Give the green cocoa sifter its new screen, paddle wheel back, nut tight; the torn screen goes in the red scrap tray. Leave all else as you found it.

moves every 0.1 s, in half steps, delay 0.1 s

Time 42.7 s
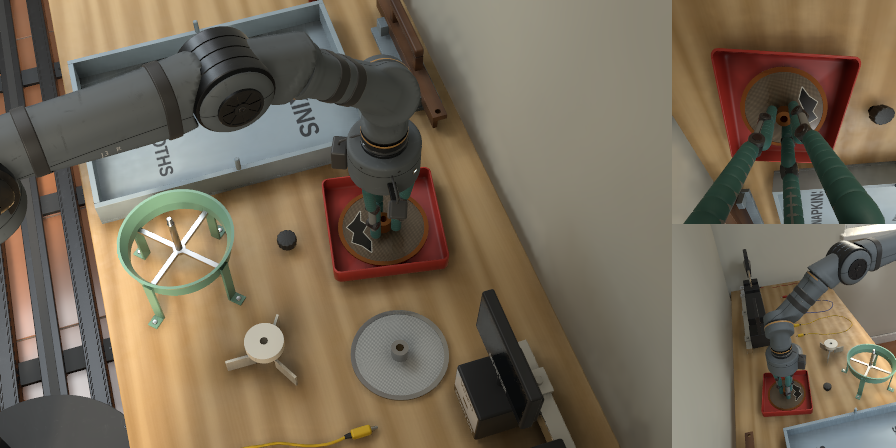C558 R504792437500600500440500420023e460686414

R500502500500500500514
R500500502
R500498502
R500492500500500500516
R500478498500504500500
R500464498500510500500
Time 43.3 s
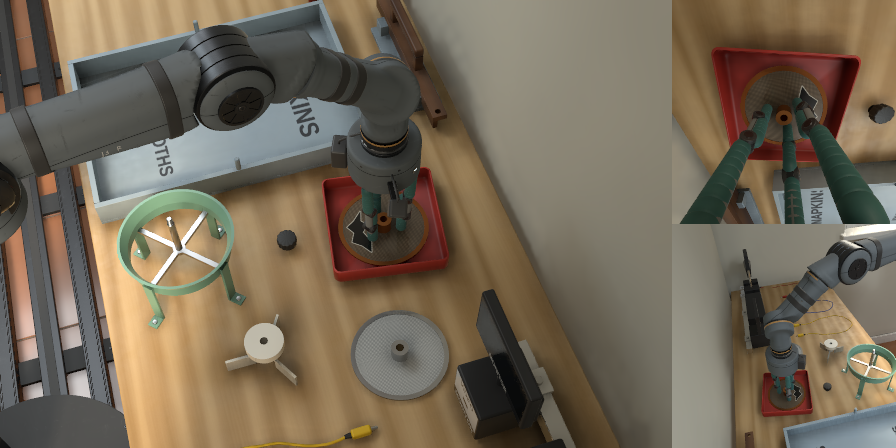C558 R504791437500600500440500420042e460685414

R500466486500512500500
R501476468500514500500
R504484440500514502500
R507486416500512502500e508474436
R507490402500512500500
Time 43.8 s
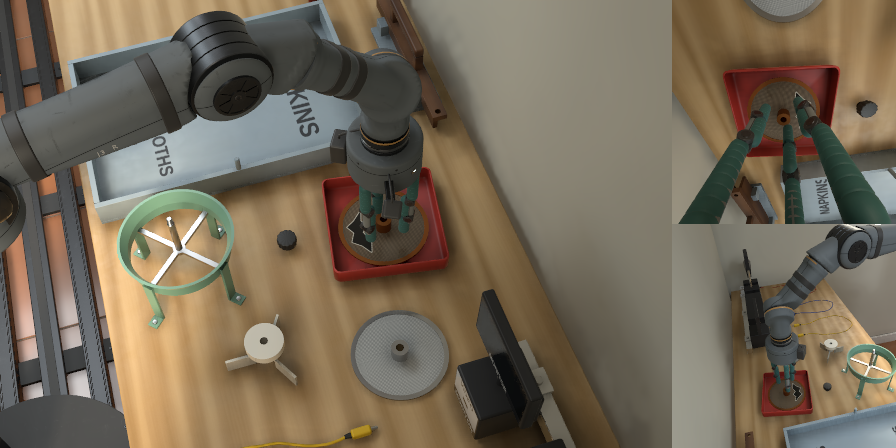C558 R504784431500600500431500427043e461676409

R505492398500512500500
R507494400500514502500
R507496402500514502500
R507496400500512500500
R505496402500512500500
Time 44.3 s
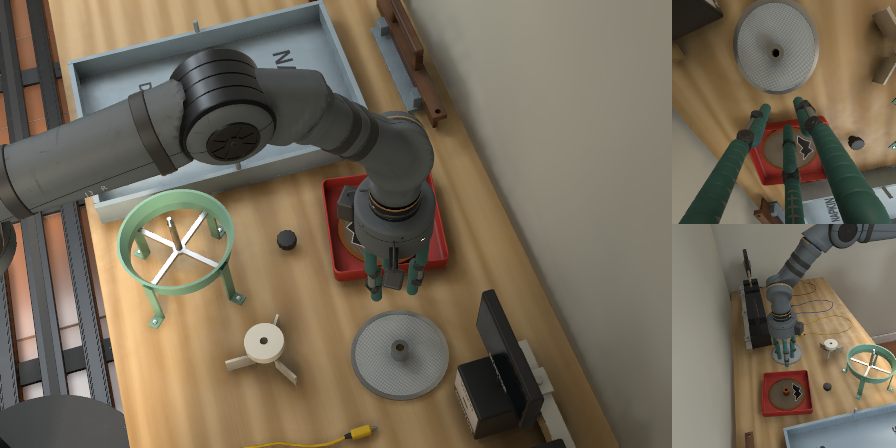C558 R506782404500600500423500436043e463670389

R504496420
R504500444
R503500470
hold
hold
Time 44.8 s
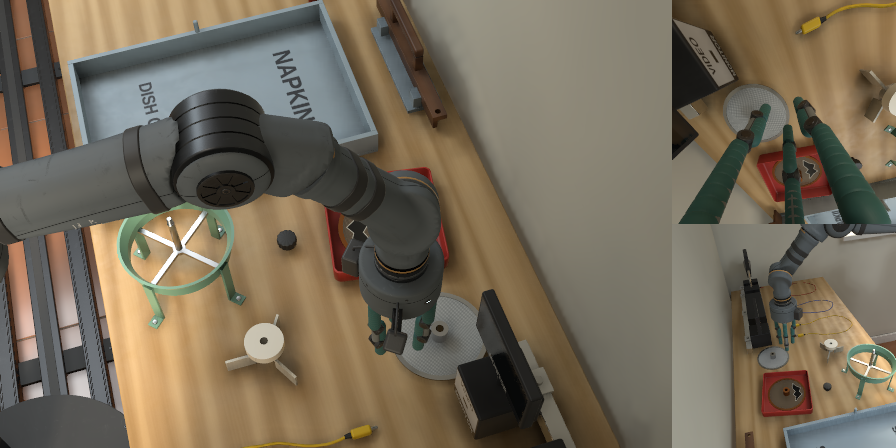C558 R508781385500600501420500441043e464668376

hold
R518502509494498494494
R536506517490494488500
R549510525488492484500
R557512528486492484500
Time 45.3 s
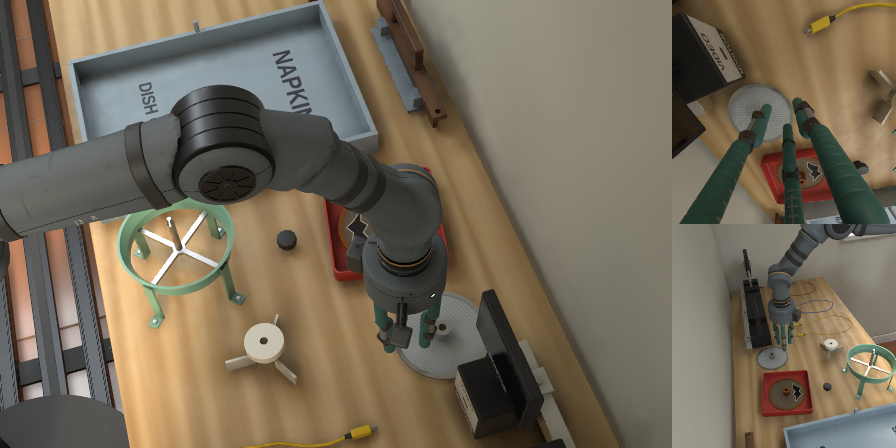C558 R511782386504600497421502439037e464669379

R553516526490492490500
R543522521496492496500
R526530511498492498500
R510534504498492498500
R502528500
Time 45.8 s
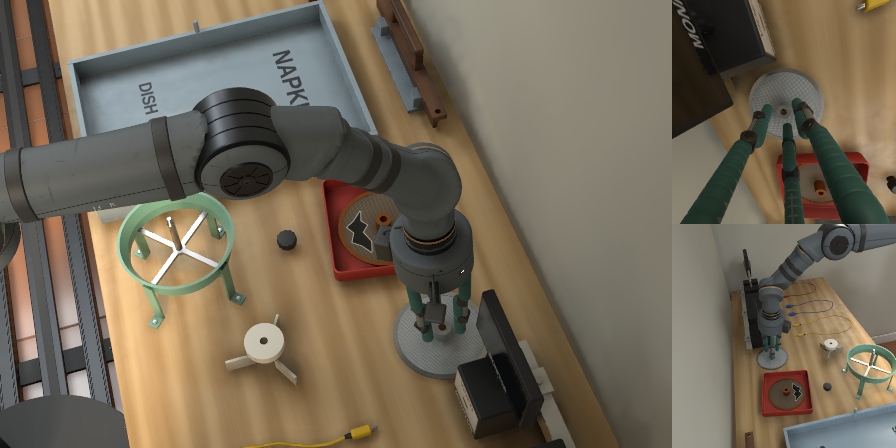C558 R523787392512599491426503433037e466681387

R500520500500498500479
R502512502
R500506502
R500502498
hold
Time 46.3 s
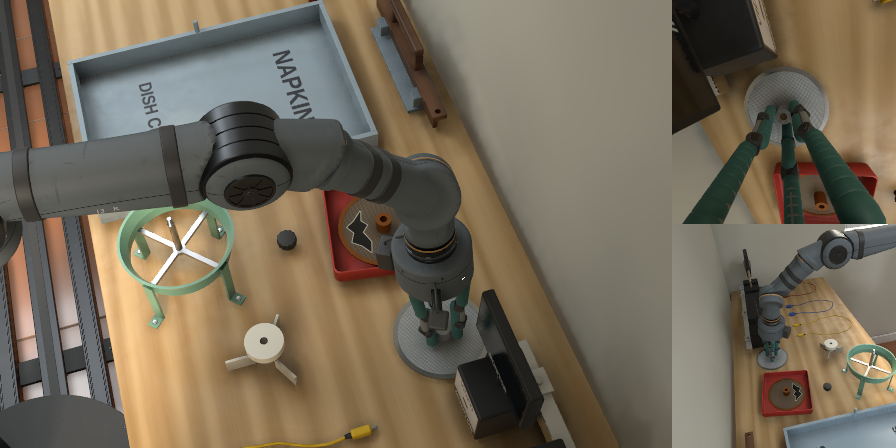C558 R523792393512599491428502431026e466686388

hold
hold
hold
R500502500500500498500
hold
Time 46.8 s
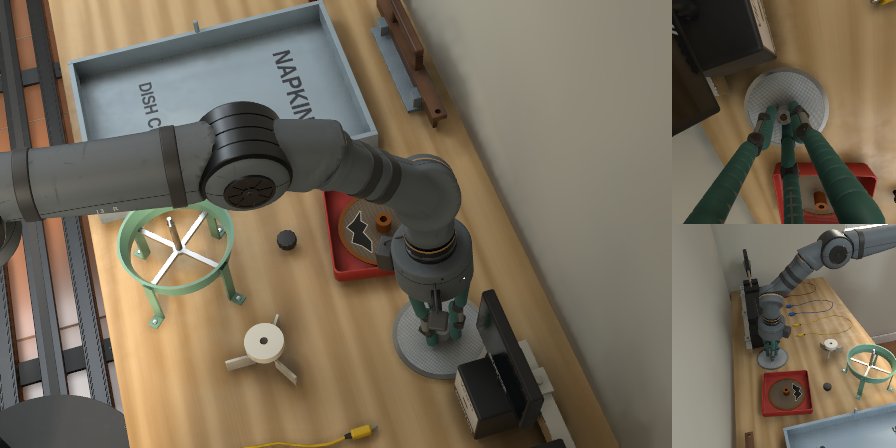C558 R523792392512599491427502431024e467686388

hold
hold
R494484502
R486464506
R474444509
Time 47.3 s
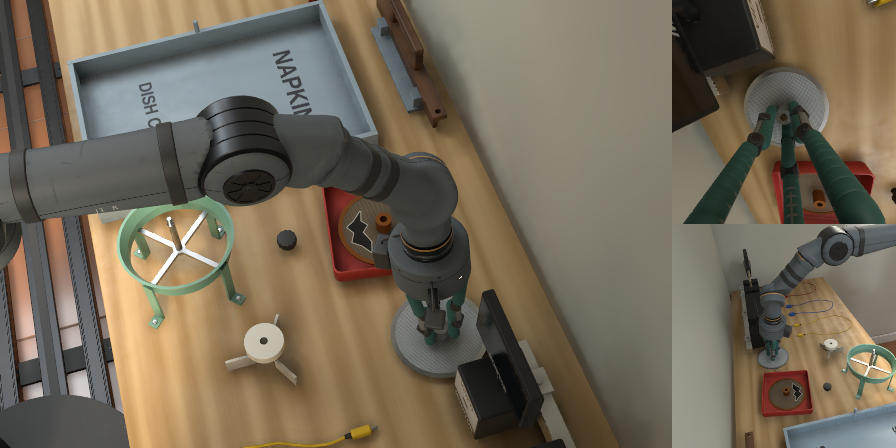C558 R522790393513599491427503431024e466684388

R460436511
R446428514
R431424520
R419428524e452412505
R413434523
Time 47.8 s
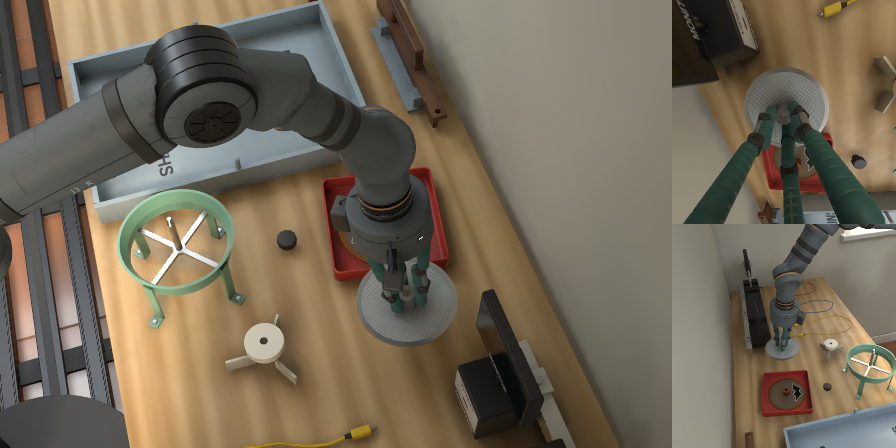C558 R508772397514599491428504431024e460660388

R409442523
R407448525
R405454527
R403460529
R401466529
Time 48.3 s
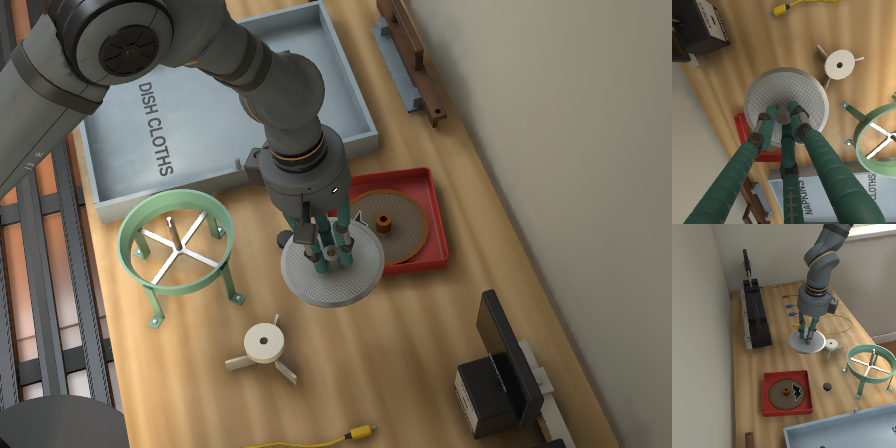C558 R483757404514599491428504431024e444639390

R399470531
R399474529
R397480529
R395486529e438480512
R395492531
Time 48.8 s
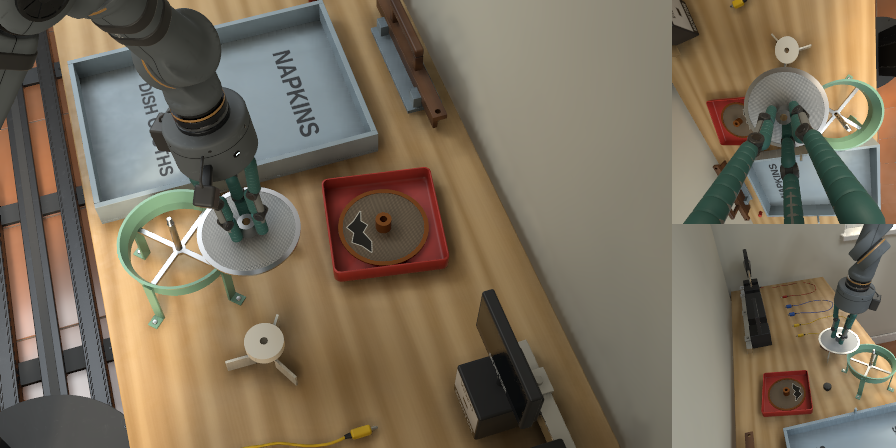C558 R456750411514599491428504431024e426628394

R399498529
R409506527
R431512522
R456514515
R478510507
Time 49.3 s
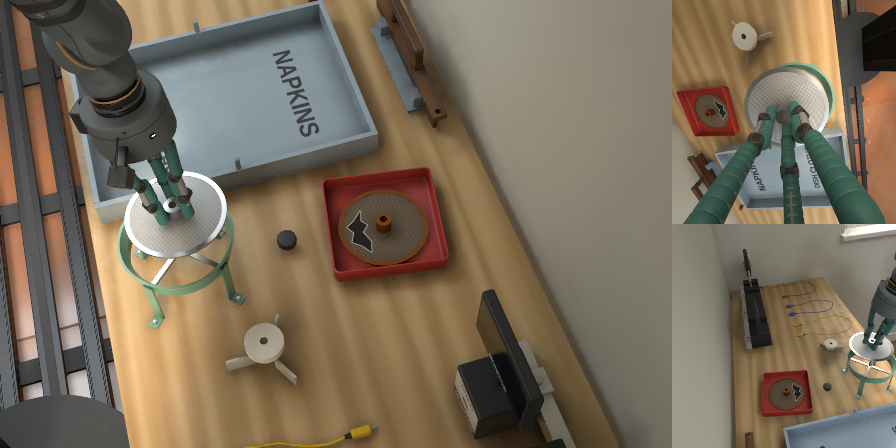C558 R433750418513599491428503431024e412625399

hold
hold
hold
hold
R500504500
R500508500
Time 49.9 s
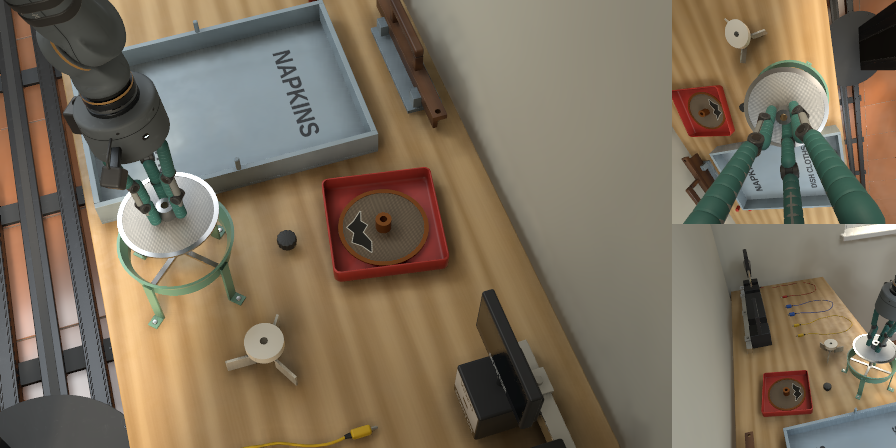C558 R431751418512599491427503431024e411626400

R500510500
R498510500
R498510500
R500512500
R500512502
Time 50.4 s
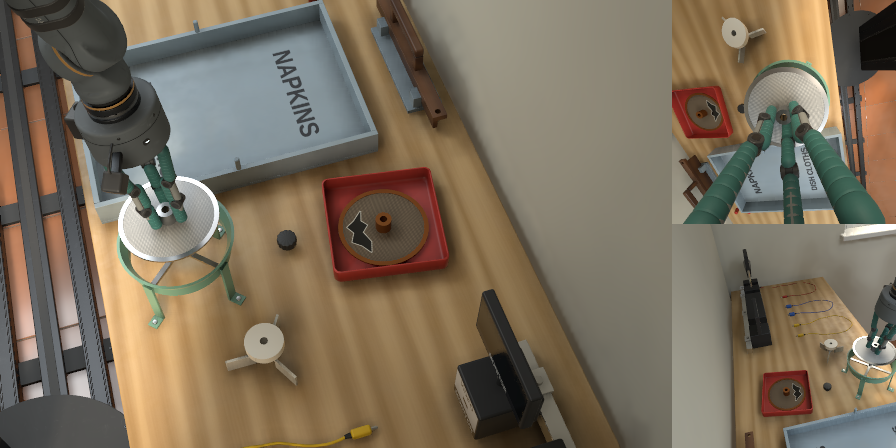C558 R431754418512599491427503431024e411628402

R500510502
R500508500
hold
hold
R500500500
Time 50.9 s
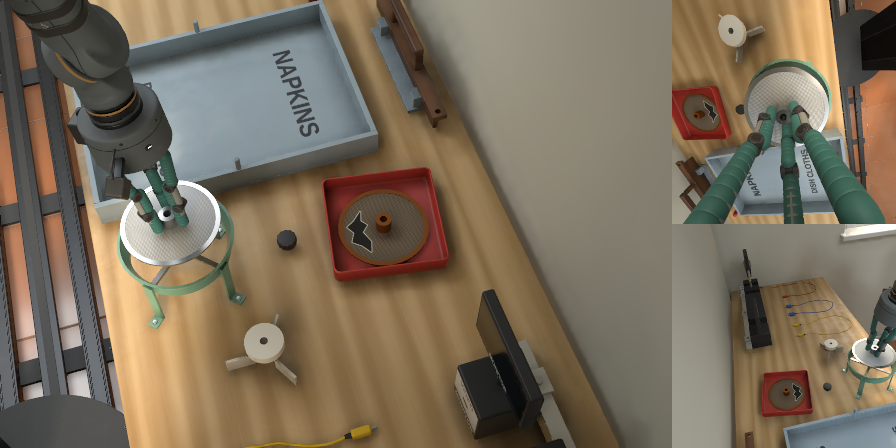C558 R431757418512599491427503431024e412630403

hold
R500506500
R500520500
R500534500
R500542500
R500546500
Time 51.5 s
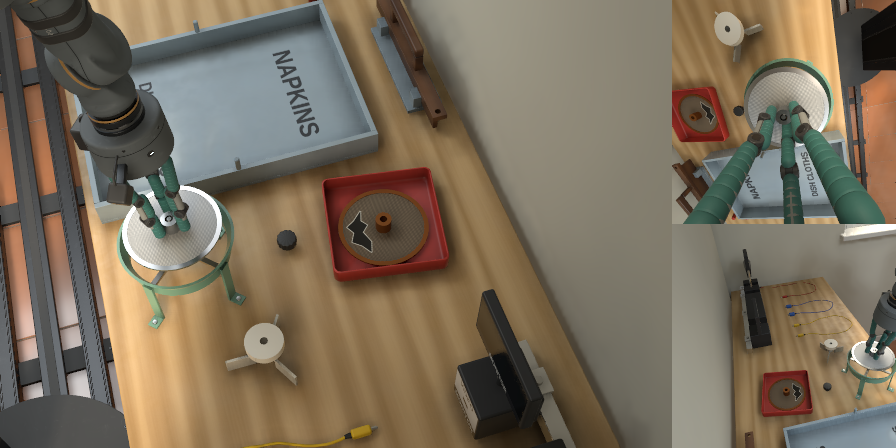C558 R431761418512599491427503431024e413633405

R500546500
R500540500
R500526500
R500514500
hold
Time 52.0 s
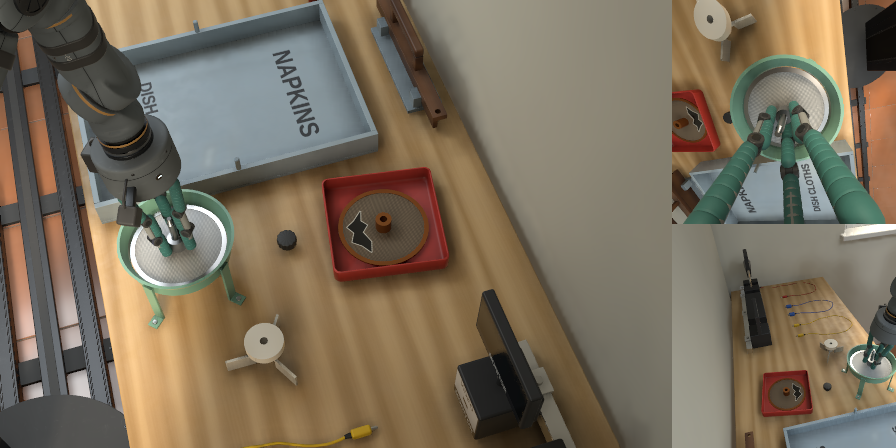C558 R431772418512599491427503431024e414643408

hold
R500502500500500498513
R500500500
R500496500
R500490500500500500540
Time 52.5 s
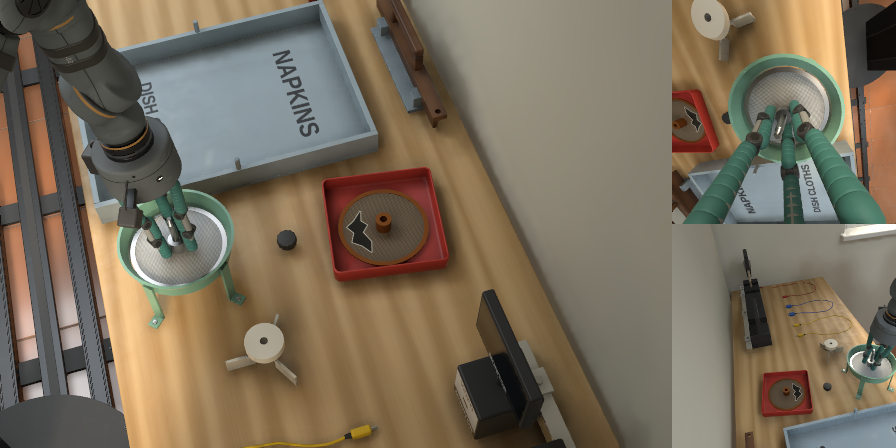C558 R431772418512599491427503431030e414643408

R500474500500500500536
R500454500
R500434500
R502426498500500502500
R502446498504500508500
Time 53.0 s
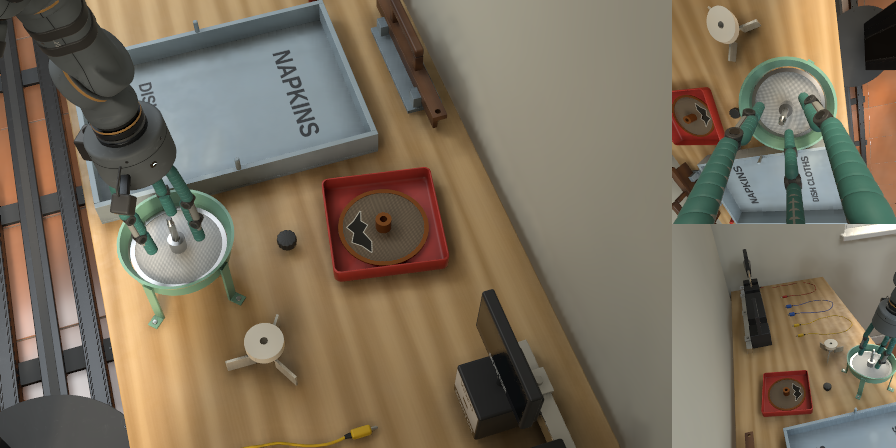C558 R431762418513599491428503431066e413634405

R502474496508500514500
R502486496512500516500e529480479
R506486492512500516500e529484471
R527486471
R548488447502500504500
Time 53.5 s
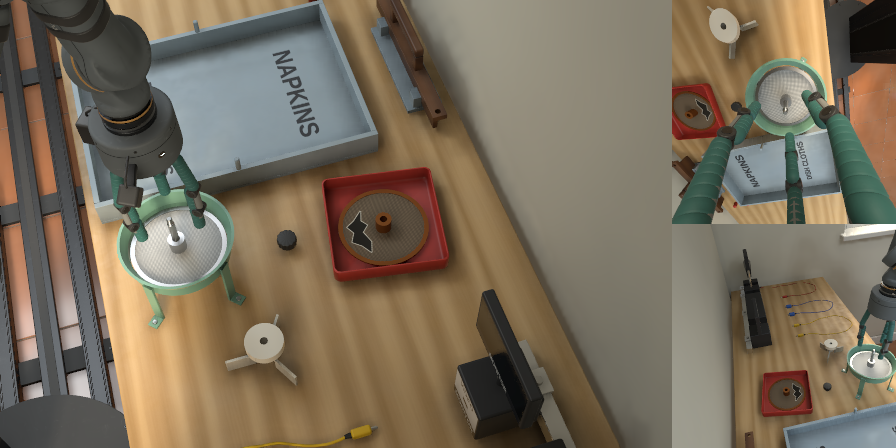C558 R431753417502600499427500431073e418625398

R562496432
R568504426
R568514426
R566524428
R562534432
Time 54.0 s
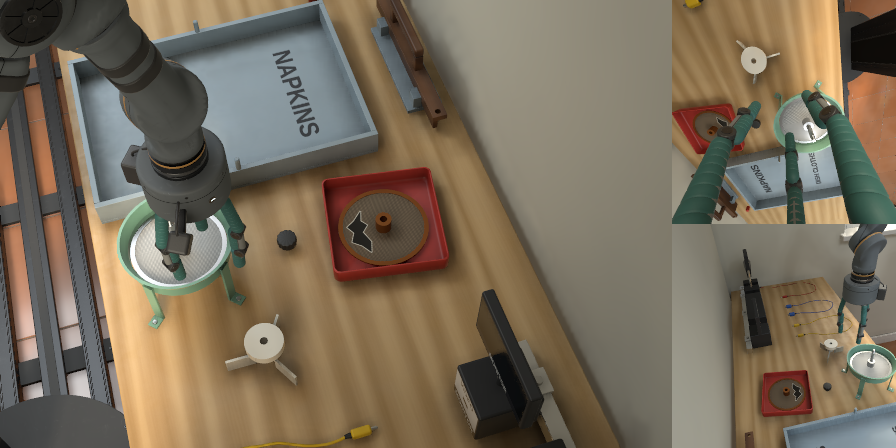C558 R448753400499600500427500431073e428626384

R556544440
R545554453
R533560465
R519558481
R510548492
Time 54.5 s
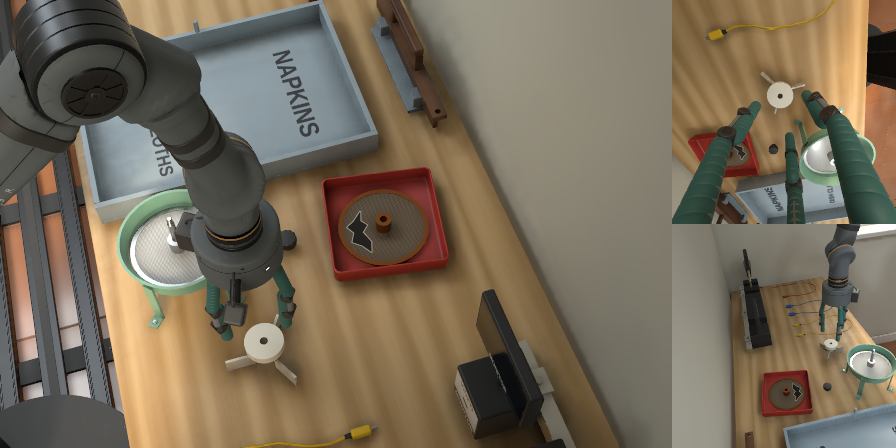C558 R461766385499600500427499431073e442637376

R504528498500500498500
hold
hold
hold
R498518500500500500494
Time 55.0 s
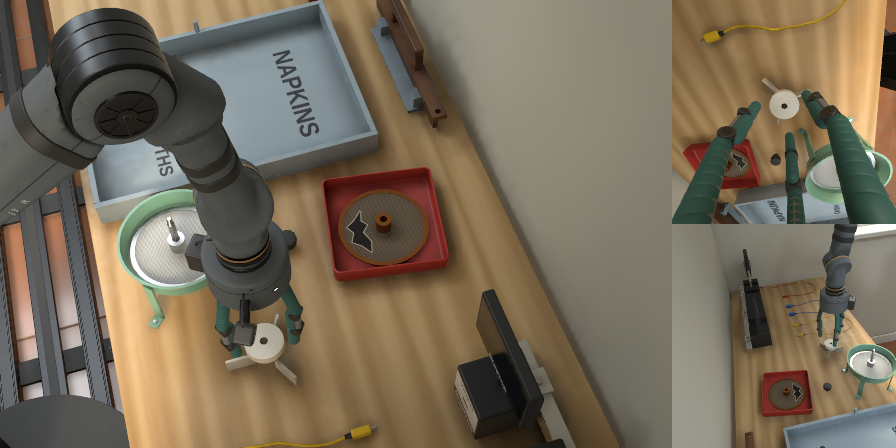C558 R462773384500600500427500431073e445643376

R496538498
R496548498
R500546500
R500534500
R500522500500500500479
